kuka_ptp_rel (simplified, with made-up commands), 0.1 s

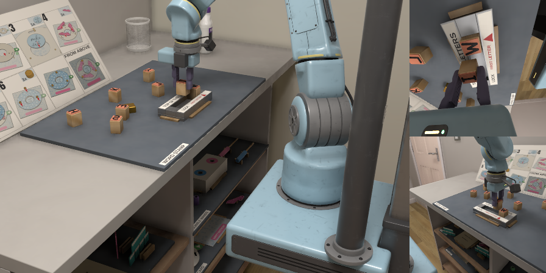R joints 55 24 46 119 -38 54 -99, 448 -130 73, 0 0 -100, -100 1 0, 28. Torso joints 535. Camera -181 1051 573, 40 -81 -44, -90 -44 0

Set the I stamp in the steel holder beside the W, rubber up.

PTP_REL {A1 0.74, A2 -0.39, A3 0.08, A4 0.65, A5 0.34, A6 -0.49, A7 -0.48}
GRIP(0.0)
